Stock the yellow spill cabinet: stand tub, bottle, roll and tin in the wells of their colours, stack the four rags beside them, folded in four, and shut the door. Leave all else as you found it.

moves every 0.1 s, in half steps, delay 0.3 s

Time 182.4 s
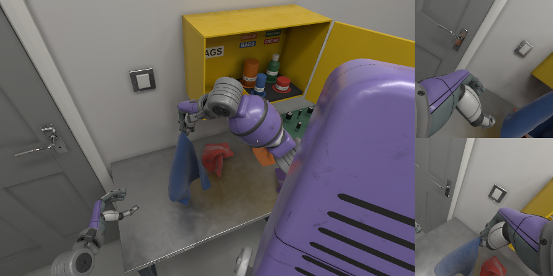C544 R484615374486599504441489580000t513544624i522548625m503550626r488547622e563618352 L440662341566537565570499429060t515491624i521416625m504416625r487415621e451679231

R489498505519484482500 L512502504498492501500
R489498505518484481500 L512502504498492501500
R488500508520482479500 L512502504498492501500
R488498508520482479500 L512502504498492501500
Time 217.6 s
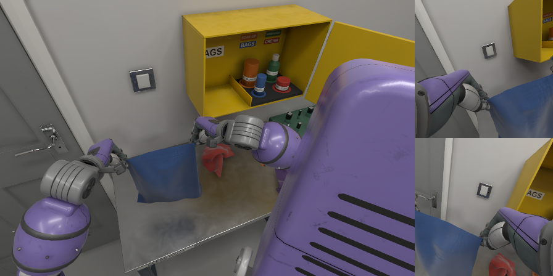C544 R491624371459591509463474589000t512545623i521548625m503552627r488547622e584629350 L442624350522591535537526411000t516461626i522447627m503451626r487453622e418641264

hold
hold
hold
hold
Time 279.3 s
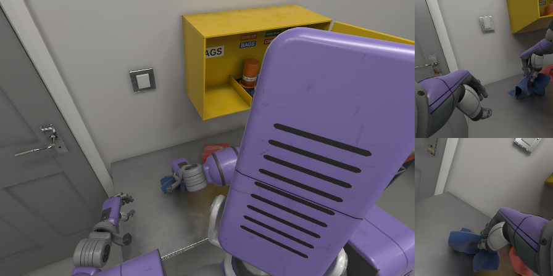C544 R473687380486598515463481591001t515537625i522552626m505553627r487549622e562630366 L434683347525582552534542416025t515474625i521434625m504433625r487434622e433667228

R514526464503500501500
R513526465503500501500e500518493
R513526465503500501500e498518494
R513522469503500501500e498516494
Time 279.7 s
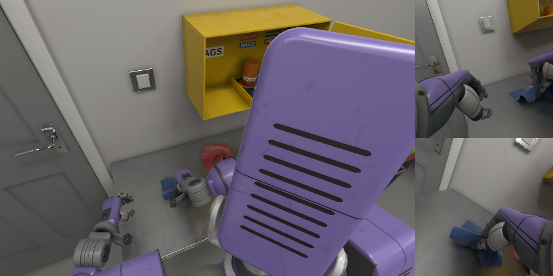C544 R476693371485597517463478590001t515537625i522552626m505553627r487549622e563636364 L434683347525582552534543416025t515474625i521434625m504433625r487434622e433667228

R508514480
hold
R500502500
hold
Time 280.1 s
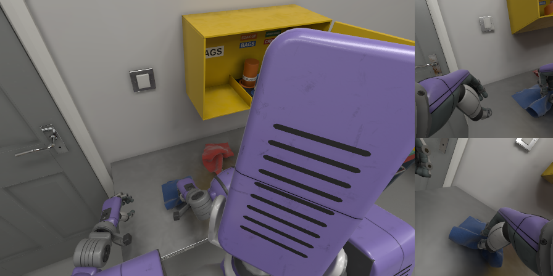C544 R479698365485597520463476590001t515537625i522552626m505553627r487549622e563639363 L434683347525582552534542416025t515474625i521434625m504433625r487434622e433667228

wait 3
Rt505540479i497477489m500488493r500501500
Rt502518492i499497498m499501497r499509500
Rt500491499i500516501m499513500r500519501
Rt499481499i499520500m498516499r500522501
Rt500477500i499522498m499517499r501514499
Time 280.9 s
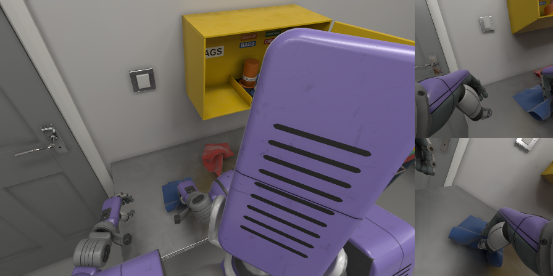C544 R479698365485597520463476590001t515537625i522552626m506554626r487550622e563639363 L434683347525582552534543416025t515474625i521434625m504433625r487434622e433667228

Rt500486500i500512498m499511499r501509498
Rt500496500i500504499m500505500r500504499
hold
hold
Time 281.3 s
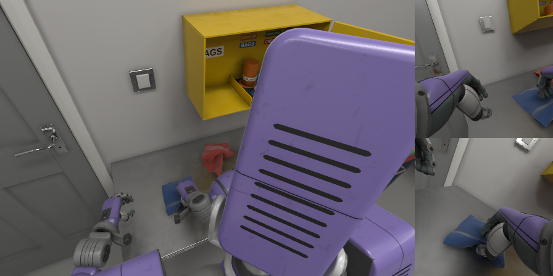C544 R479698365485597519463476590037t515520624i521573625m504571625r487571622e563639363 L434683347525582552534543416025t515474625i521434625m504433625r487434622e433667228

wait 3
R502488499
R504474499
R507468500501498502500
R512470499499496503500
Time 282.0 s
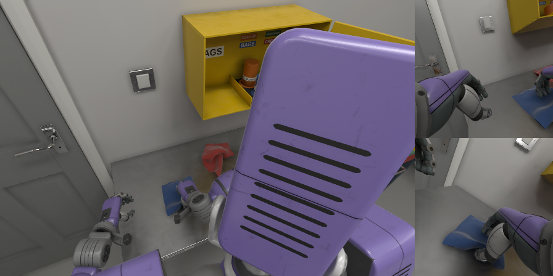C544 R479698365485597519463476590041t515519624i521575625m504574625r487575622e563639363 L434683347525582552534543416025t515474625i521434625m504433625r487434622e433667228

R522472500501492504500
R532474505500486507500e554472509
R546478508501480509500
R557480510501476512500
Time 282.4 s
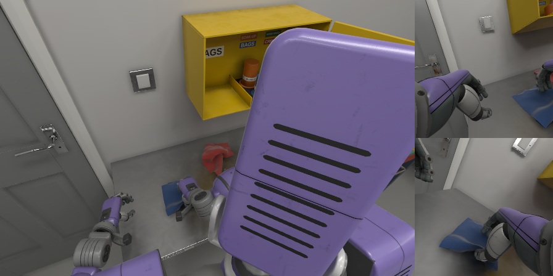C544 R481692364483597519462476589041t515519624i521575625m504574625r487575622e567636364 L434683347525582552534543416025t515474625i521434625m504433625r487434622e433667228

R567482510501472512500
R564484510501472512500
R543490507500480507500
R517496503
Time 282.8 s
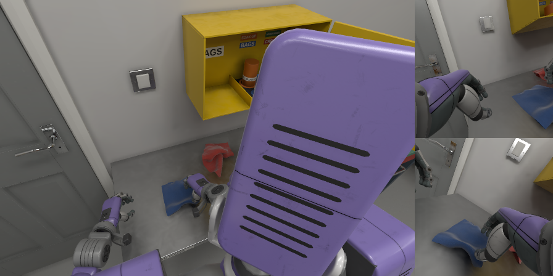C544 R490687366474595517451472583041t515519624i521575625m504574625r487575622e587630364 L434683347525582552534543416025t515474625i521434625m504433625r487434622e433667228

R500500500498498501500
hold
hold
hold
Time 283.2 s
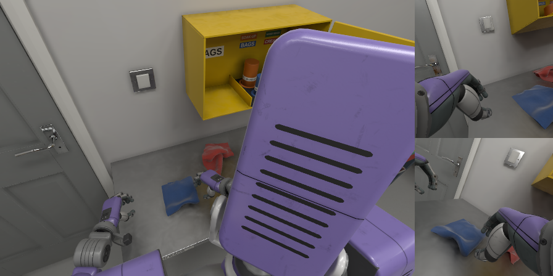C544 R497685367468594514443469576041t515519624i521575625m504574625r487575622e597627361 L435683347525582552534543416025t515474625i521434625m504433625r487434622e433667228

hold
Re512530485
Re520552472
Re521562467
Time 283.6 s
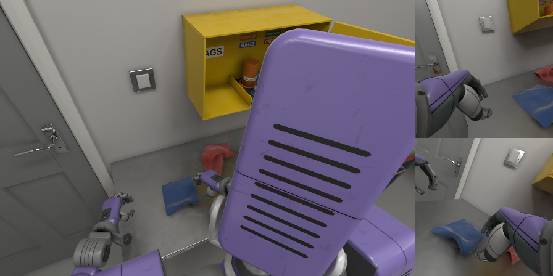C544 R497686367468594514443469576041t515519624i521575625m504574625r487575622e597627361 L434683347525582552534543416025t515474625i521434625m504433625r487434622e433667228

Re517558467
Re514560464
Re511556463
Re509558460
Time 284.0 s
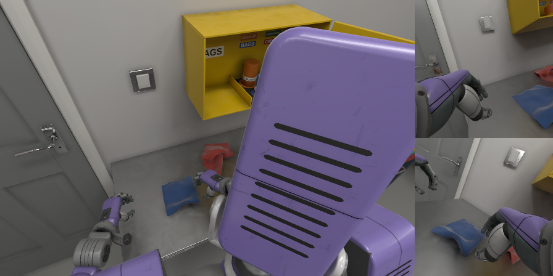C544 R497686367468594513443470576041t515519624i521575625m504574625r487575622e601639355 L435683347525582552534542416025t515474625i521434625m504433625r487434622e433667228

Re505558458
Re500560454
Re496558452
Re493560447
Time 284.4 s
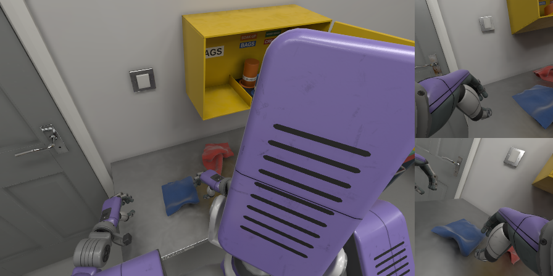C544 R497686367468594513443470576041t515519624i521575625m504574625r487575622e603650347 L434683347525582552534542416025t515474625i521434625m504433625r487434622e433667228

Re489560445
Re483560439
Re481552443
hold
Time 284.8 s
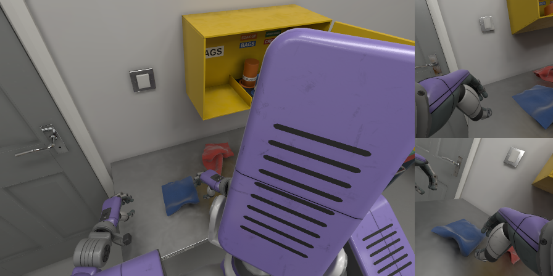C544 R497685367468594513443470576041t515519624i521575625m504574625r487575622e602659340 L434683347525582552534543416025t515474625i521434625m504433625r487434622e433667228

hold
hold
hold
R495502496499500498500 L532504508492504506500t500504499i500495500m500495500r500494500
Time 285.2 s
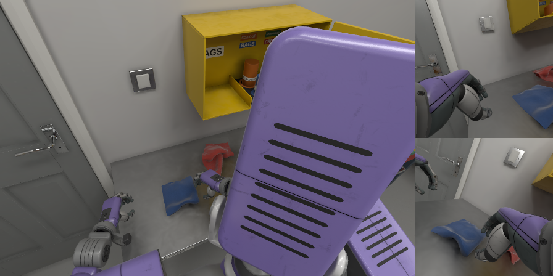C544 R497686367468594513443470576041t515519624i521575625m504574625r487575622e599669329 L434683347525582552534543416025t515474625i521434625m504433625r487434622e433667228

R491506494497500495500 L566510516484508508500t500506499i500493500m500494500r500493500
R488508493494500494500 L584512521479510512500t500506500
R487508492494500494500 L584512521479512512500r500497500
R487508492494500494500 L583510519480512513500
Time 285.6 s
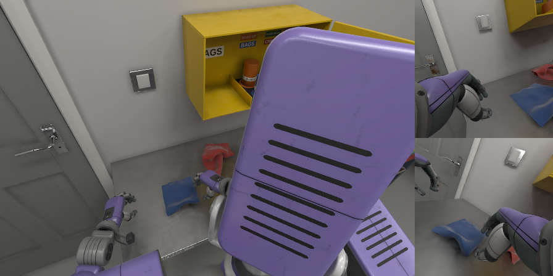C544 R496686366469594513443471577041t515519624i521575625m504574625r487575622e597669330 L441684348523585547531539413032t515476624i521430625m504429625r487429622e434670232

R486508490494498494500 L583512519482512512500
R488510493494498494500 L577514518481510511500
R488514493495500496500 L569518516482510510500
R489520495496500498500 L558522514486508507500
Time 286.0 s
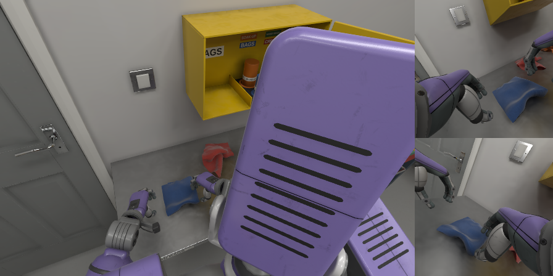C544 R494688364473596508441477578041t515519624i521575625m504574625r487575622e593670331 L458687352518593532520529406038t514480625i521427625m504427625r487426622e439676244

R493526497496500498500 L541528511490506507500
R496532498 L523534506
R497538499 L509538503498502501500
R500536500 L504536502
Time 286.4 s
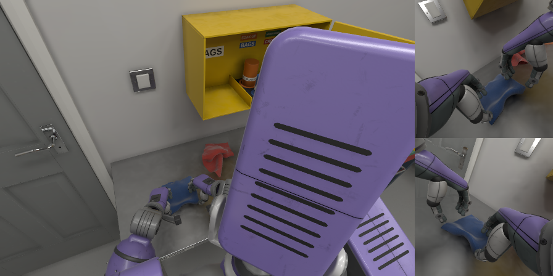C544 R492692363475597505441481578041t515519624i521575625m504574625r487575622e591671331 L469692354514597522514520403038t514480625i521427625m504427625r487426622e444679254

R501532502 L501532502
R501528502 L500528500
R500522500 L500522500
R500512500 L500512500
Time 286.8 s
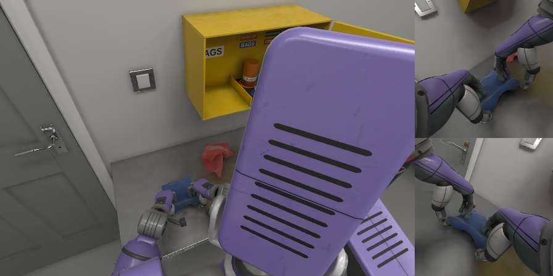C544 R492699363476597505441481578041t515519624i521575625m504574625r487575622e591673328 L471699355514597521513519403038t514480625i521427625m504427625r487426622e446680252

R500508500
Lt501500500
L498506501
Rt501503500i500498500m500498500r500497500 Lt501497500i500502500m500502500r500503500
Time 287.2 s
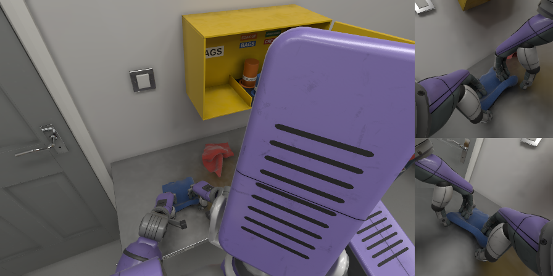C544 R492701363475597505441481578040t515520624i521575625m504574625r487575622e592673327 L471701355514597521513519403038t514479624i521427625m504427625r487426622e447680252

R500506500t500505500i500496500m500495500r500495500 L498504501t501495500i500504500m500505500r500505500
R498504501i500496500r500495500 L498502501i500504500r500505500
Rt500504500i500496500m500495500r500495500 Lt500496500i500504500m500505500r500505500
R499502503t500503500i500496500m500495500r500495500 L498500501500500500500t500496500i500504500m500505500r500505500
Rt500503500i500496500m500495500r500495500 Li500504500m500505500r500505500
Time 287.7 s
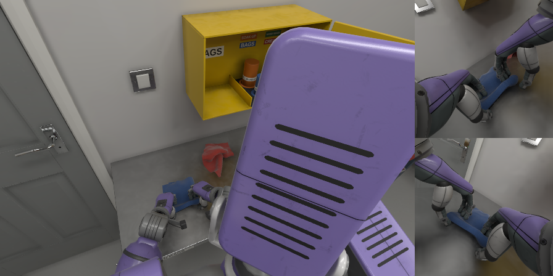C544 R492701363476597504440482578033t515523624i521571625m504570625r487570622e591673327 L471702355514597521513519403030t515476624i521430625m504431625r487430622e446680252

Rt500503500i500496500m500495500r500494500 Lt500496500i500504500m500505500r500506500
Rt500503500i500496500m500495500r500495500 Lt500496500i500504500m500505500r500506500
Rt500504500i500496500m500495500r500494500 Lt500496500i500504500m500505500r500506500
Ri500496500m500495500r500494500 Lt500496500i500504500m500505500r500506500
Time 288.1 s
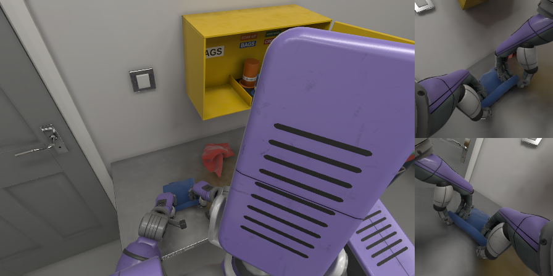C544 R492702363476597505441481578024t515526624i521567625m504565625r487564622e591673327 L470702355514597521513519403021t515472624i521435625m504437625r487436622e446680252

Rt500504500i500496500m500495500r500494500 Lt500496500i500504500m500505500r500506500
Rt500504500i500496500m500494500r500494500 Lt500496500i500505500m500505500r500506500
Rt500504500i500496500m500494499r500494500 Lt499496500i500505500m500506500r500506500
R500500500t500505500i500496500m500494499r500494500 L501500502t499495500i500505500m500506499r500506500
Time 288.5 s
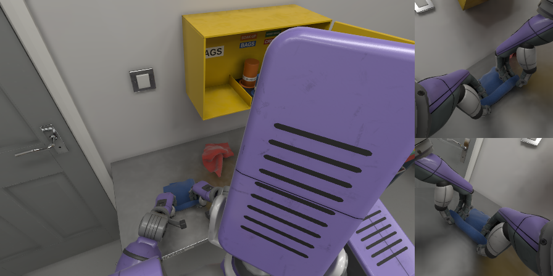C544 R492701363475597505441481578016t515530624i521562625m504560626r487557622e591673327 L470701355514597521513519403012t516467624i521440625m504442626r487444622e446680252

R499488506501500502500t500506500i500496500m500499499r500494500 L499488506501498502500t500495500i500505500m500506499r500506500
R498474511504500502500i500495500 L495474511502496503500t500493500i500506500m500507499
R497462517505500504500t500506500i500495500 L492462513505496504500t500492499i500506499
R497460517506500506500t499506500i500495500 L492460513506496506500t500491499i500507498m500505499
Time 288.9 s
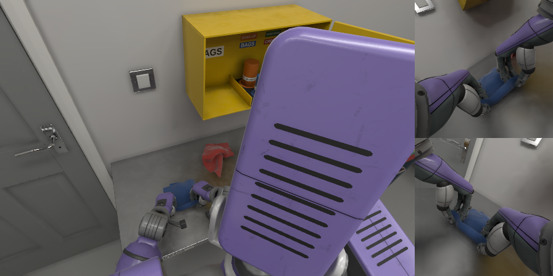C544 R491701363475597505441481578008t515533625i521557625m504556626r487550622e591673327 L470701355513597521513519403004t515465625i521445626m504447626r487451622e447680252

R495458518506498506500t499506499i500494499 L493456514507496507500t500488496i499506498m500504498
R495454518508498504500t499508499i500493498 L493454514507494507500t502472489i498515494m500508495
R495448521508498504500t499508499i500495499 L494450516510494508500t505459479i497523489m501513492
R495444521508498504500t501519494i499489496m500496499r500501499 L492446517513494508500t506456475i497526487m502514492
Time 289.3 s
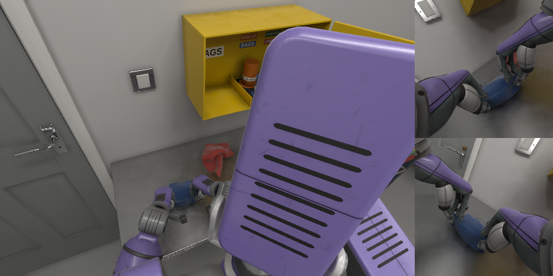C544 R491693367472596509441476577004t516537626i521555627m504557625r487548622e591672330 L469693358509596525515524404000t515463626i522447626m504449627r487454622e447680256

R495440521507498507500t503533484i498479491m500491496r500500499e496484529 L492440517513494508500m502514492
R493436519507498507500t505543475i497471486m501488495e494482531 L492436520516492509500t506456475
R493436522509498506500m501490495e493480529 L492436520516492509500
R493434522509496506500e490480528 L491436518517494510500m503514492
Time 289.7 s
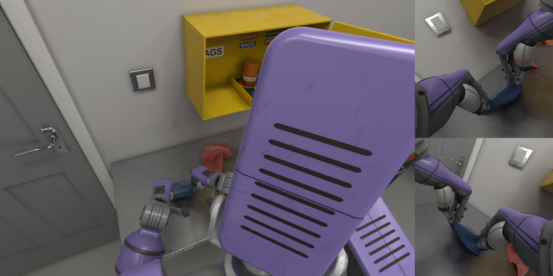C544 R489681371468594514441469575000t516540626i521555627m504554624r487549622e590669335 L467681362503594533518532407000t515462626i521448626m502450626r487454622e448680261

R493436522509496506500r501498500e492480527 L491436518517494510500
R495442521507496507500t504542475 L492442517514494510500
R497460514505498504500 L496462512509494506500
L498486504i497526487
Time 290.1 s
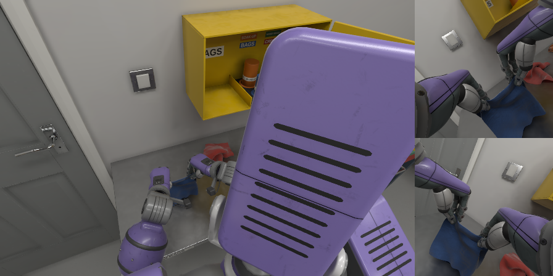C544 R487668375464591518441462571000t517540625i521555627m505554624r487549622e588666341 L465668366495590544520544412000t515462626i521448626m502450626r487454622e448680268

R501498502
hold
Lt506455475
hold
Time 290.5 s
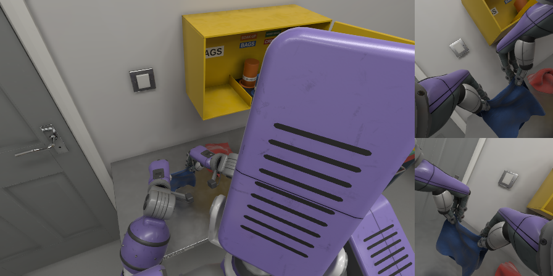C544 R487663377462590520441460570000t517540625i521555627m505554624r487548622e587664343 L465663368492588547521548415000t515462626i522448626m502450626r487454622e449679271

hold
hold
hold
hold
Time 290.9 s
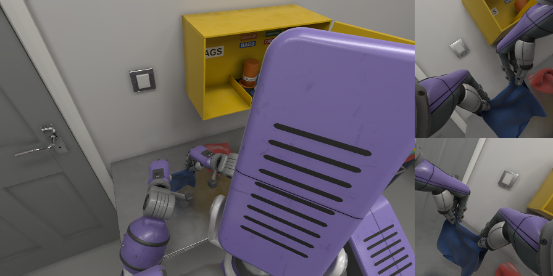C544 R487663377462590520441460570000t517540625i521555627m505554624r487548622e587664343 L465663368492588547521548415000t515462626i522448626m502450626r487454622e449679271

hold
hold
hold
hold
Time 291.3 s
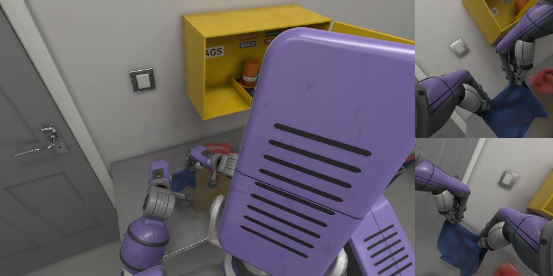C544 R487663377462590520441460570000t517540625i521555627m505554624r487548622e587664343 L465663368492588547521548415000t515462626i522448626m502450626r487454622e449679271

hold
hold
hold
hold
